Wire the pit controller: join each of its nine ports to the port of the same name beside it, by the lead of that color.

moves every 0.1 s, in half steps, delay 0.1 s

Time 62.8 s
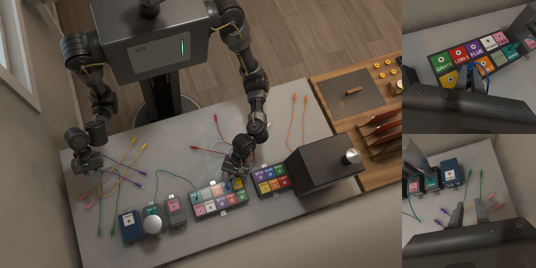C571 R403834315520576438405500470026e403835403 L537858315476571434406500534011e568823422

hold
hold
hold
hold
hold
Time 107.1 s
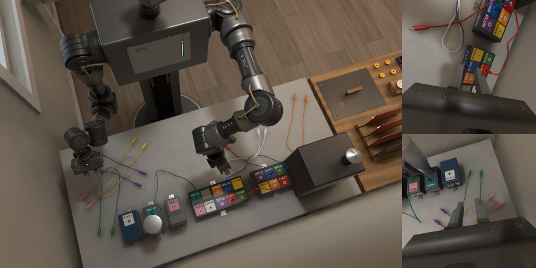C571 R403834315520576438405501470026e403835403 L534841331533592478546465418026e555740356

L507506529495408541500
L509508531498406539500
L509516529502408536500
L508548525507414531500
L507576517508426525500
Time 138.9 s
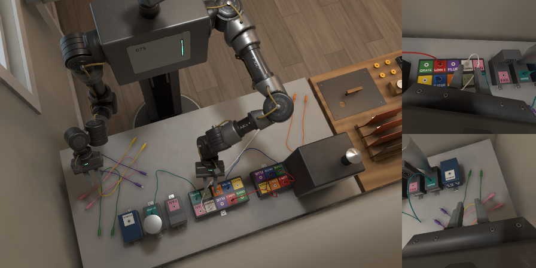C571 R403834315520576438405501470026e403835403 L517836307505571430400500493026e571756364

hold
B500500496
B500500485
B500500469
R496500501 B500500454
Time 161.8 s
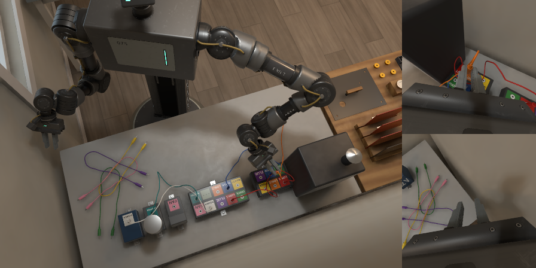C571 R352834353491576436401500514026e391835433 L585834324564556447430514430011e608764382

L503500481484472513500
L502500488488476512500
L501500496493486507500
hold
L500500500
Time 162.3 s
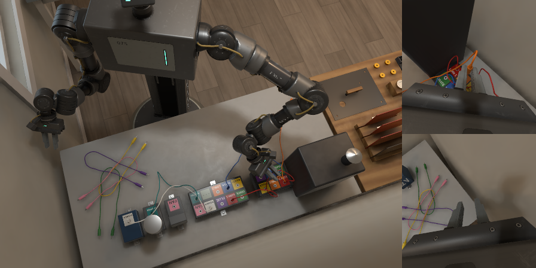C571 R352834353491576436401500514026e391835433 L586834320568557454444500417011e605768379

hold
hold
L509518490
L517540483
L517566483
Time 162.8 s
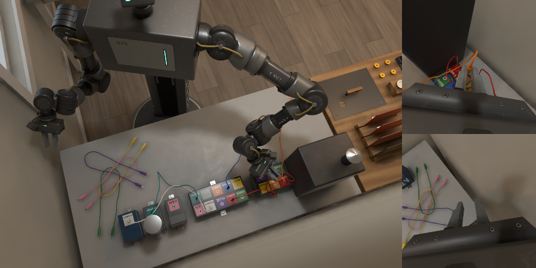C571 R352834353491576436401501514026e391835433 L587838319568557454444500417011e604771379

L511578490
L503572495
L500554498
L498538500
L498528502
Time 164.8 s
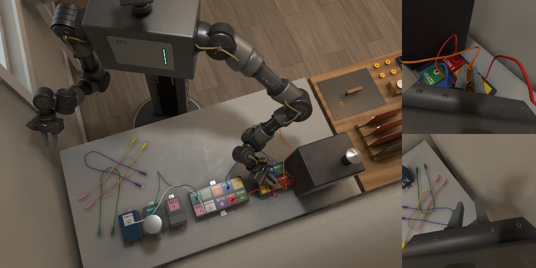C571 R352834354491576436401501514026e391835433 L589857317570555454445500417011e597784378

hold
hold
L496510501
L496498501
L496496501
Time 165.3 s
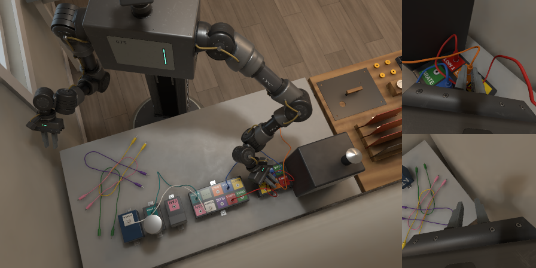C571 R352834353491576436401501514026e391835433 L589857317569556454444500417011e598784379

hold
hold
L496496501
hold
hold
L496498501500500502510
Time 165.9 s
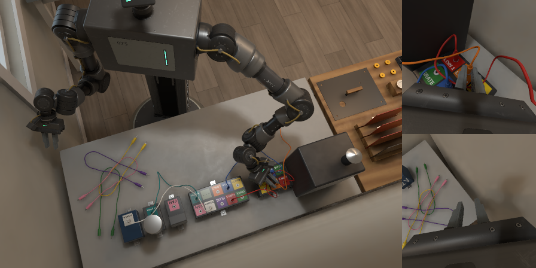C571 R353834353491576436401500514026e391835433 L589857317568557454444500417011e598784380

L498500500500500502515
hold
hold
hold
L496498503
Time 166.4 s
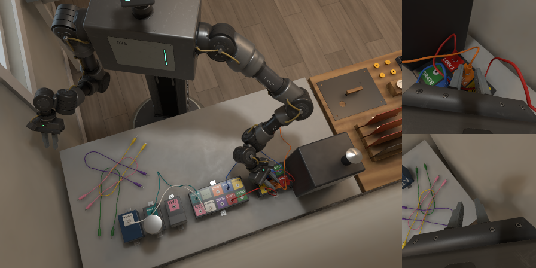C571 R352834353491576436401500514026e391835433 L589857317568558454444500417026e598785381

L482486511
L467468522500502500500
L456436530504504499500e512426449
L456412540510508498500
L463422569524522496500
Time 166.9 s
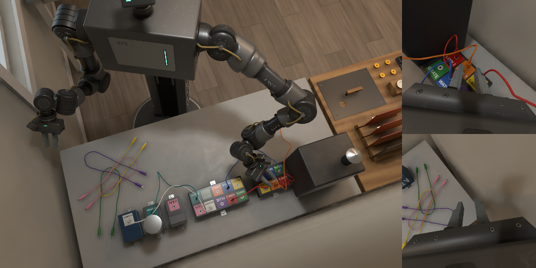C571 R353834353491576436401500514026e391835433 L582849321567558454442501418026e600772373

L477452601537536494500
L489492626547546492500
L496520634549552492500
L499538638552554493500
L503540637554554495500
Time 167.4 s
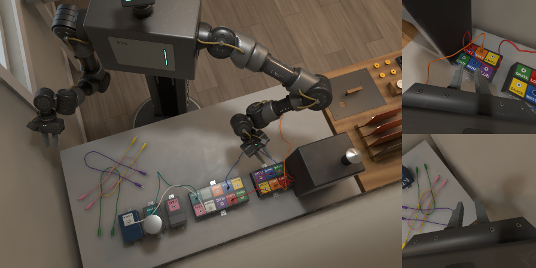C571 R353834353491576436401500514026e391835433 L578843348555570454420529448026e611759386

L512536634554550497500
L524530628553546499500
L540522619553540501500
L557516610553536501500
L571512610557534503500
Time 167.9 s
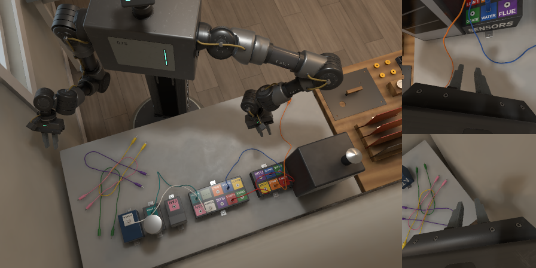C571 R352834353491576436401500514026e391835433 L582850375542585467409542495026e615750398

L581506610562530506500
L592504612568524507500
L596502614570518508500e504468538
L591510608573512510500
L581524598573506512500
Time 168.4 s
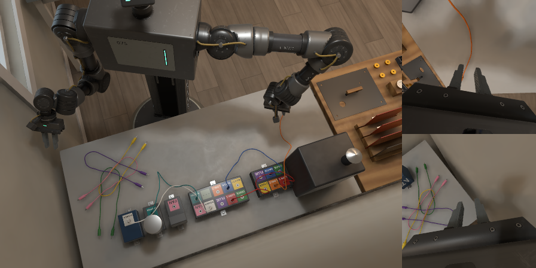C571 R352834353491576436401500514026e391835433 L602852402533594507412529537026e618736412

L563540573567502511500
L537548538550500508500
L512544510531500505500
L500526502514500502500
L498508500
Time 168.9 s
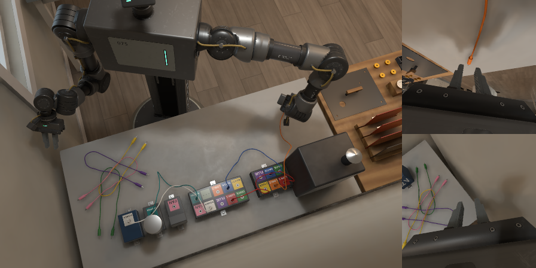C571 R353834353491576436401500514026e391835433 L615860418526583549411501546026e616747401

hold
hold
hold
hold
hold
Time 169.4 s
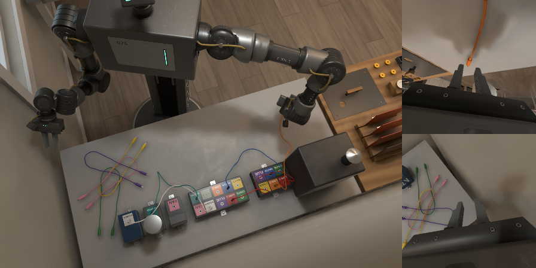C571 R353834353491576436401500514026e391835433 L615861418526582551411500546026e616749399

L500500500
hold
hold
L509520515
L515540528500502500500
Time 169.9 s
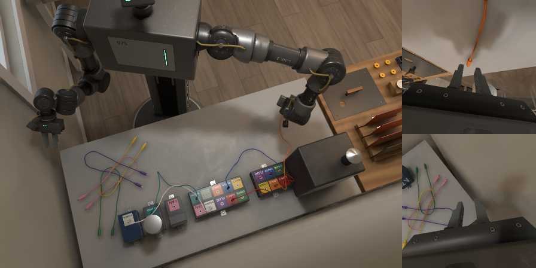C571 R352834353491576436401500514026e391835433 L615862418526582551411500546026e616749399

L516546532
L510538523
L506522511
L503508504
hold
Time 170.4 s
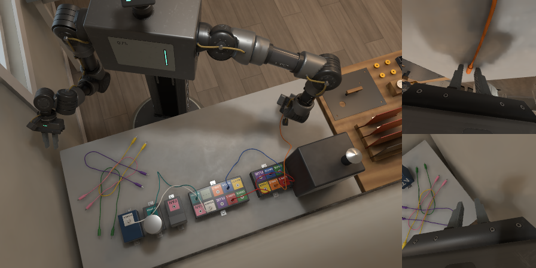C571 R353834353491576436401500514026e391835433 L618871423527582550412500547026e615754397

L498500500500500500474
hold
hold
hold
hold
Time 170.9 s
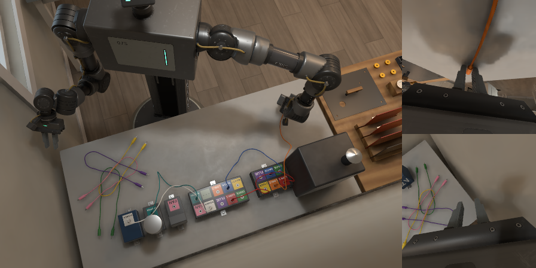C571 R353834353491576436401500514026e391835433 L618871423527582550412500547012e615754396

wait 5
L498498502
hold
hold
hold
L500474498
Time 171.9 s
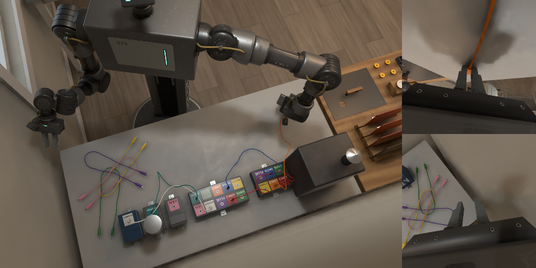C571 R353834353491576436401500514026e391835433 L618871424527582550412500547011e615754397

L493448493498500500500
L468432469489500506500
L440436443480500514500
L415448417471500519500
L403464405465500522500
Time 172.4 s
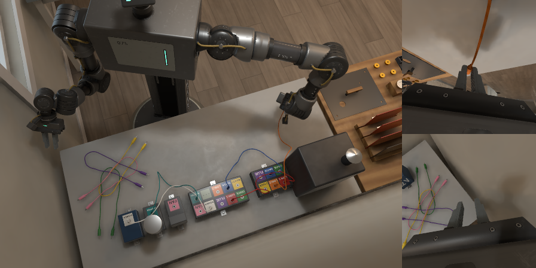C571 R353834353491576436401500514026e391835433 L612859418523586545412500547011e617744404

L395474396463502522500
L395476396463502522500
L395474396462502525500
L395472396462500525500
L395474396461500523500
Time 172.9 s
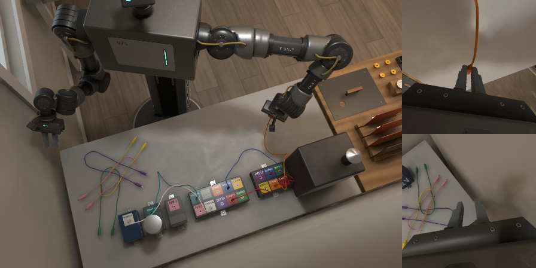C571 R353834353491576436401500514026e391835433 L584851391504599513413497549011e617738408

L393474394461502523500
L393474394461502523500
L395474394461502523500
L397474396461500523500
L399474391461502523500
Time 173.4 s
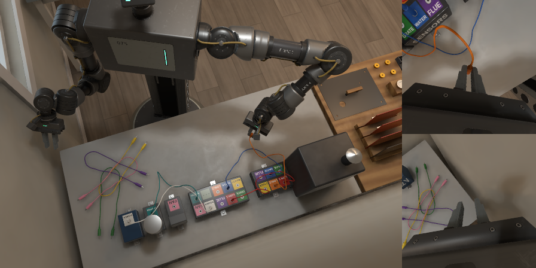C571 R353834353491576436401500514026e391835433 L558844365485597481414497551011e616743401

L405476384461502523500
L414480377461502523500
L425482369459500523500e481538446
L433484365459500521500e476540439
L438488360459500521500
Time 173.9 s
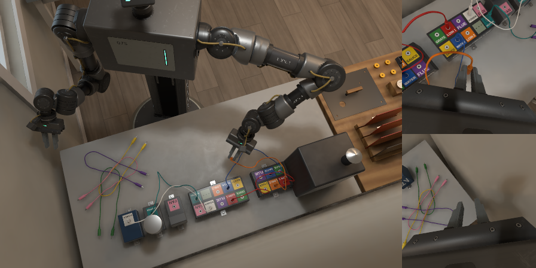C571 R353834353491576436401500514026e391835433 L536839336467581451415498553011e612753388

L446500369461500521500
L461534403468500517500
L478568443476500512500
L492578475483500507500
L499566494488500504500
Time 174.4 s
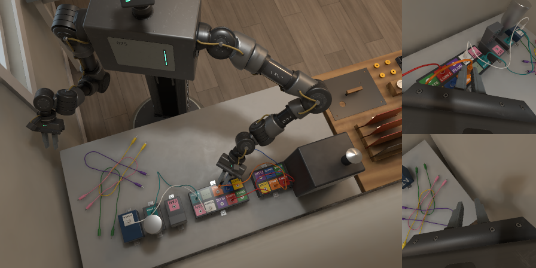C571 R352834353491576436401500514026e391835433 L526846311457560433415499553011e604769377

L502548502
L500534502
L500520500
L500510500
hold
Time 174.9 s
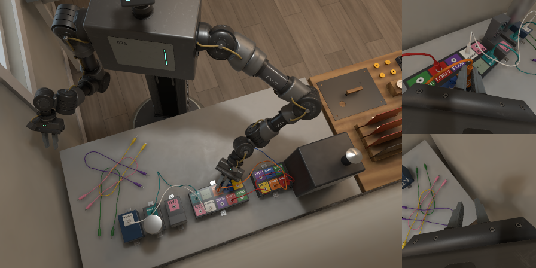C571 R352834353491576436401500514026e391835433 L526854311456556430415501553011e602774377

hold
L500500502
L500490502
L500490498
L499494494
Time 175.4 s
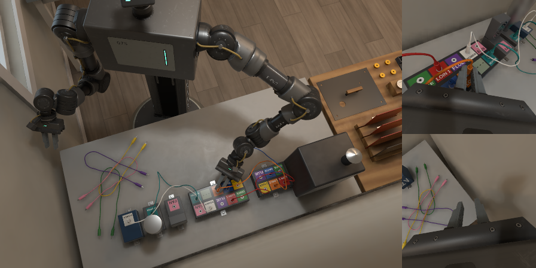C571 R352834353491576436401500514026e391835433 L526853311456557430415500553011e602774377

L499504494
L501508496
L502512500e495502493
L502512500
L502510498
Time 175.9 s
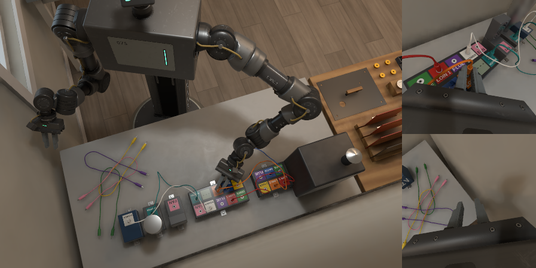C571 R352834353491576436401500514026e391835433 L526854311456557431415500553011e602774376

hold
hold
hold
hold
L498510498
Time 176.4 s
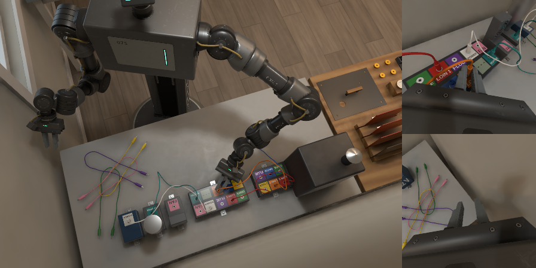C571 R353834353491576436401500514026e391835433 L526855311456557431415500553011e602774376

L498518500
L498524500
L498526500
L498528500
L498526500
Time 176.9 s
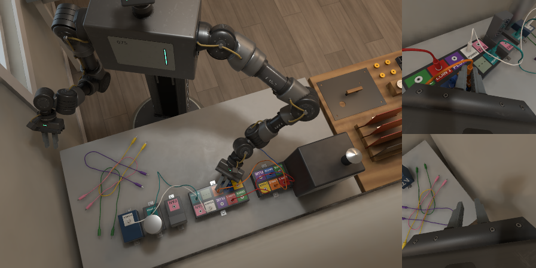C571 R352834353491576436401500514026e391835433 L526857311456556430415501553011e600776376

L498524500
hold
hold
L498510500
L498498500
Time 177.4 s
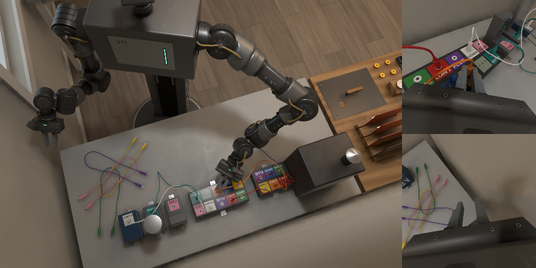C571 R352834354491576436401501514026e391835433 L526857311456555429415501553011e600777376

L498496500
hold
hold
hold
hold
